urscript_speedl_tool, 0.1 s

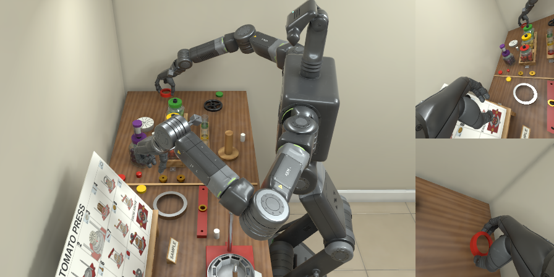R -200 1134 1764, 0 100 0, -89 0 45, 52, tips 15 13 124, 24 80 125, 6 81 125, -9 41 57, -21 41 52. L -150 858 929, 0 100 0, 72 0 -70, 26, tips 14 -26 124, 24 -67 125, 6 -67 125, -10 -40 66, -22 -39 60. Base. Camera 1191, 0 63 78, 100 0 0

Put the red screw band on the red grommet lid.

speedl(in_tool([0.070, -0.034, -0.089, 0.02, -0.05, -0.65]), a=5) # right
rq_move(157) # right
set_thumb([0.000, 0.000, 0.000]) # right
set_index([0.000, 0.000, 0.000]) # right
set_middle([0.000, 0.000, 0.000]) # right
set_ring([0.000, 0.000, 0.000]) # right
set_little([0.000, 0.000, 0.000]) # right
speedl(in_tool([-0.002, -0.002, 0.001, 0.00, 0.00, 0.00]), a=5) # left
rq_move(185) # left
set_thumb([0.000, 0.000, 0.000]) # left
set_index([0.000, 0.000, 0.000]) # left
set_middle([0.000, 0.000, 0.000]) # left
set_ring([0.000, 0.000, 0.000]) # left
set_little([0.000, 0.000, 0.000]) # left
set_base([0.000, 0.000, 0.00])
